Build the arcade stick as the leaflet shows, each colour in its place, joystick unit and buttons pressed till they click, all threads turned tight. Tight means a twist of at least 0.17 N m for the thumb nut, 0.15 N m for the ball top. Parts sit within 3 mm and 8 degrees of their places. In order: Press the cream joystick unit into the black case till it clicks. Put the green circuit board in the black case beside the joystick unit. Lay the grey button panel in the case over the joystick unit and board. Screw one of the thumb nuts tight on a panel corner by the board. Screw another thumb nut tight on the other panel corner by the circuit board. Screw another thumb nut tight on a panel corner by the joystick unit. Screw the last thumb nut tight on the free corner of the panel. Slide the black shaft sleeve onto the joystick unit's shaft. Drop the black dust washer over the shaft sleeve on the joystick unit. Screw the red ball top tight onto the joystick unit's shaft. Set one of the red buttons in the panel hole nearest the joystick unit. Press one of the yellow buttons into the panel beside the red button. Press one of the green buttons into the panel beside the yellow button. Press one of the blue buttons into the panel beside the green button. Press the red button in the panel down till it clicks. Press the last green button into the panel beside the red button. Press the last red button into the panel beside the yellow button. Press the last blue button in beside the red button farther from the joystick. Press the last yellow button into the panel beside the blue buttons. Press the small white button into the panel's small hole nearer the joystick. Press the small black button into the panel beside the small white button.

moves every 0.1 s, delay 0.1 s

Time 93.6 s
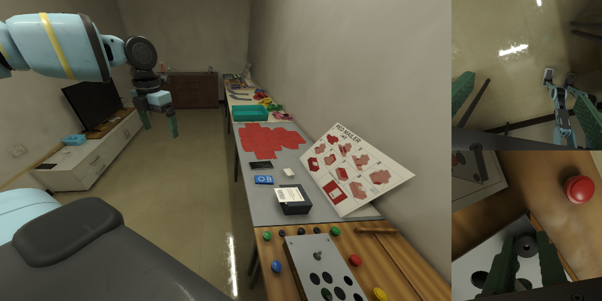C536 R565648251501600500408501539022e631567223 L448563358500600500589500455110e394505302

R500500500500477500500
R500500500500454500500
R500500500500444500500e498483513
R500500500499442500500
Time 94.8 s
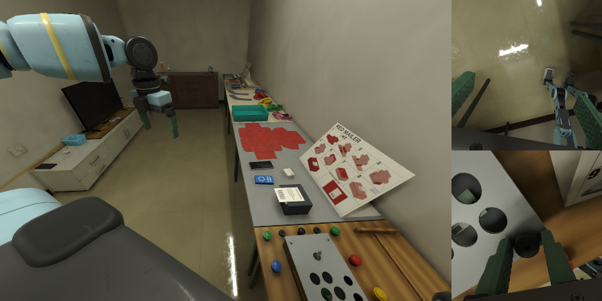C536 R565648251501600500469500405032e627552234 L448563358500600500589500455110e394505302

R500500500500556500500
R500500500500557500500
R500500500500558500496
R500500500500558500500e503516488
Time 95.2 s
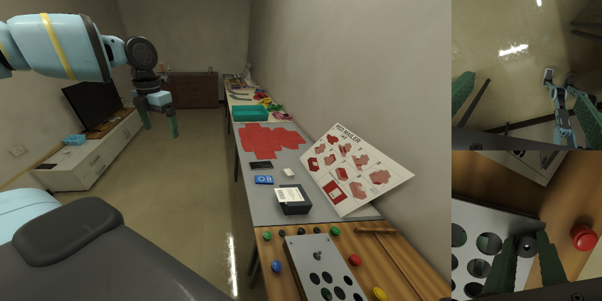C536 R565648251501600499410500455022e630560228 L448563358500600500589500455110e394505302

R500500500500557500500
R500500500500553500500
R500500500500533500500
R500500500500512500500
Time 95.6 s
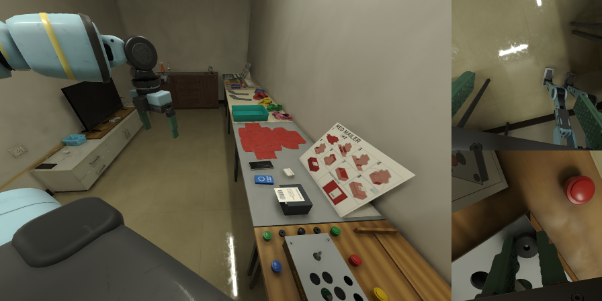C536 R565648251500600499404501529022e631567223 L448563358500600500589500455110e394505302

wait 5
R500501500
hold
hold
R500501500500475500510
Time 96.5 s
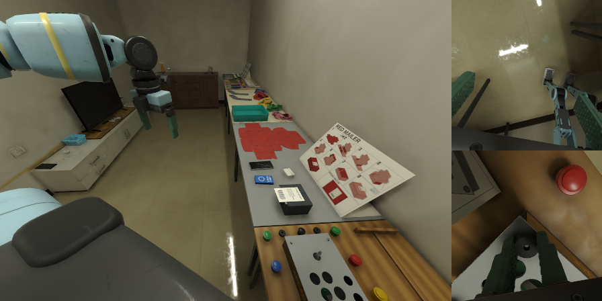C536 R565648251500600499412501548022e631568222 L448563358500600500589500455110e394505302

R500501500500451500500e498485512
R500501500500443500500
R500500500500443500500
R500500499500442500500e496482514
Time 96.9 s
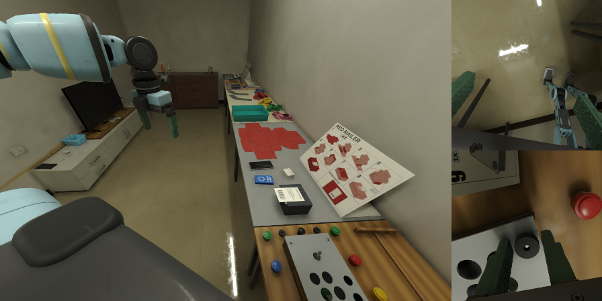C536 R565648252501600499400501491032e630563226 L448563358500600500589501455110e394505302

R500499500500442500500
R500500500500443500500
R500500500500447500500
R500500500500467500500
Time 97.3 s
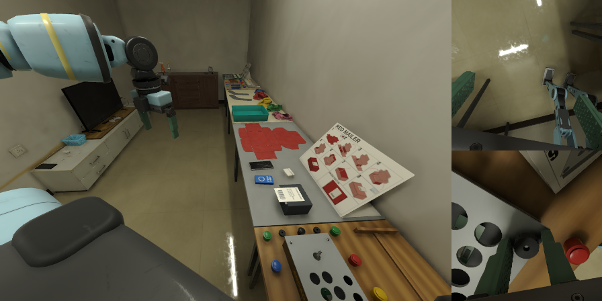C536 R565648252501600500434500425032e628555232 L448563358500600500589501455110e394505302

R500500500499493500487
R500500500499522500500
R500500500500546500500e506514488
R500500500501556500500
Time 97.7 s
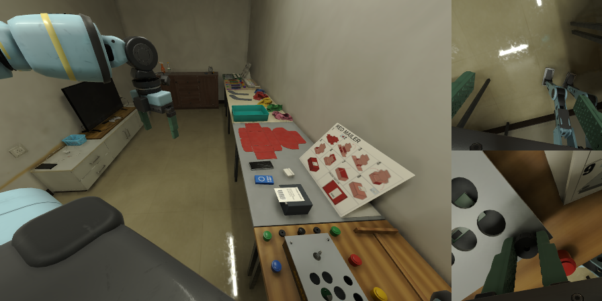C536 R565649252501600499463500407023e628554233 L448563358500600500589500455110e394505302

R500500500500558500500
R500500500500558500496
R500500500500558500500e503516488
R500500500500558500500
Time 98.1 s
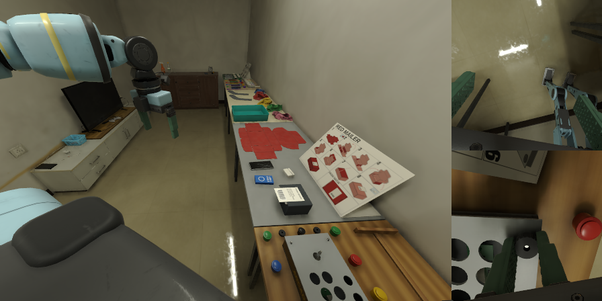C536 R565649252500600499403500476022e630562227 L448563358500600500589500455110e394505302

R500500500500553500500
R500500500500533500500
R500500500500508500510
R500500500500477500500
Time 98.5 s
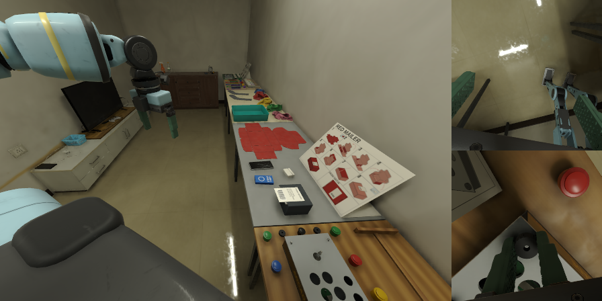C536 R565648251500600499410500544022e631568222 L448563358500600500589500455110e394505302

R500500500500453500500e498485511
R500500500500444500500
R500500500500443500500
R500500499500443500500e496482515
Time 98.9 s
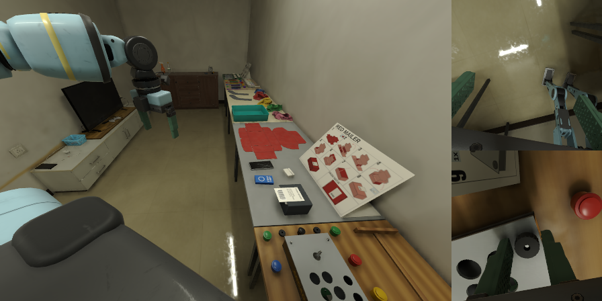C536 R565649252501600500400501491032e630563226 L448563358500600501589500455110e394505302

R500499500500442500500
R500500500500442500500
R500500500500447500500
R500500500500467500500
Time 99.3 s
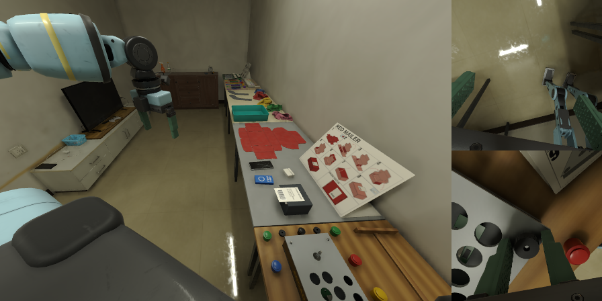C536 R565648251501600500443500418032e628555232 L448563358500600500589501455110e394505302

R500500500499493500487
R500500500499523500500
R500500500500546500500e506514488
R500500500501556500500
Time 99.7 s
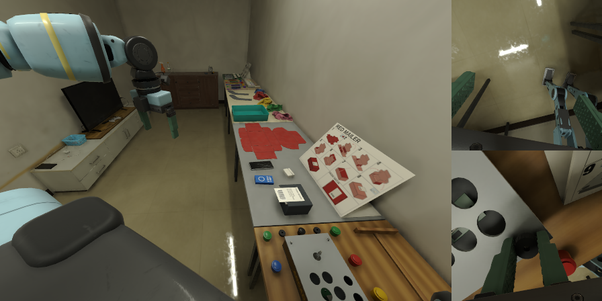C536 R565648251501600499455500411023e628554233 L448563358500600500589500455110e394505302

R500500500500558500495
R500500500500558500500
R500500500500557500500e503515488
R500500500500557500500
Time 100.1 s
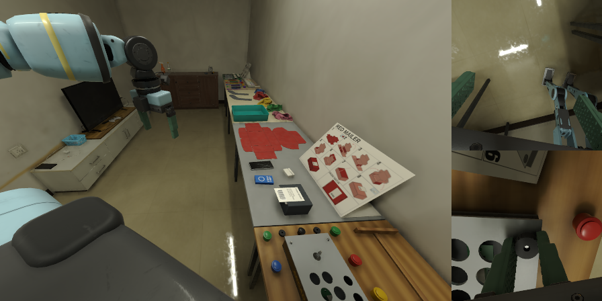C536 R565648251501600499403500476023e630562227 L448563358500600500589500455110e394505302

R500500500500554500500
R500500500500534500500
R500500500500508500510
R500500500500477500500
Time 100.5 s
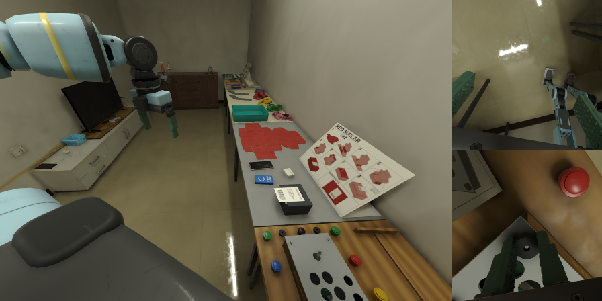C536 R565648251500600499411501546023e631568222 L448563358500600500589500455110e394505302

R500500500500453500500e499485511
R500500500500444500500
R500500500500443500500
R500500500500443500500e496481514
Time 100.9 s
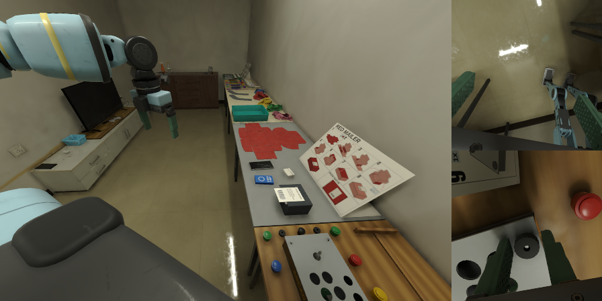C536 R565649251501600500400501491033e630563226 L448563358500600500589500455110e394505302

R500499500500442500500
R500499500500442500500
R500501499499447500500
R500500500499467500500
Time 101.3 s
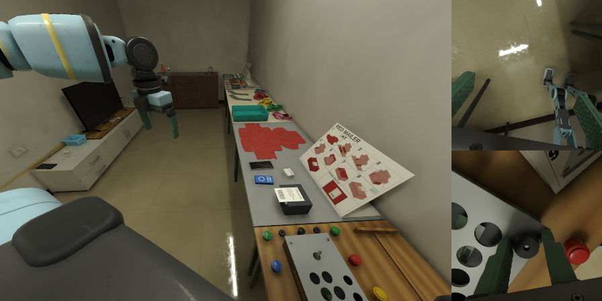C536 R565649252501600500443500418033e628555232 L448563358500600500589501455110e394505302

R500500500500492500486
R500500500500523500500e503506495
R500500500500547500500
R500500500500556500500
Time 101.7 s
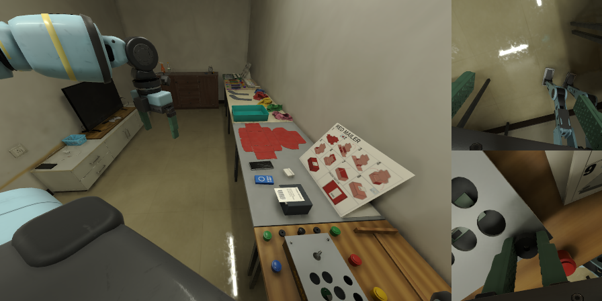C536 R565649252501600499455500411022e628554234 L448563358500600500589500455110e394505302

R500500500500557500500
R500500500500558500496
R500500500500558500500e503515488
R500500500500558500500
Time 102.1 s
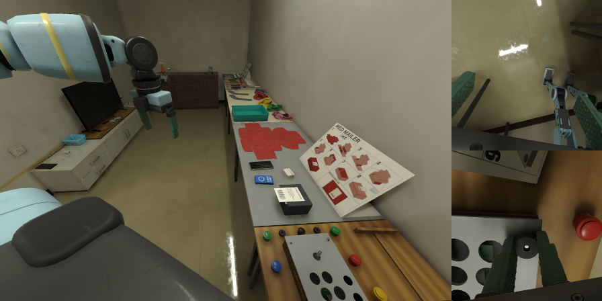C536 R565649252501600499406500466022e630562227 L448563358500600500589500455110e394505302

R500500500500554500500
R500500500500534500500
R500500500500513500500
hold
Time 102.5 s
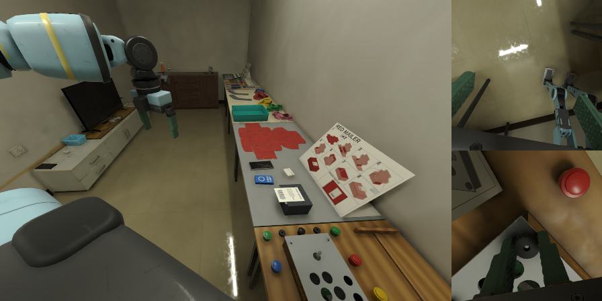C536 R565649251500600499411501545024e631568222 L448563358500600500589500455110e394505302

R500500500500501500494
R500500500500497500510
R500500500500476500509
R500500500500454500500e499486511
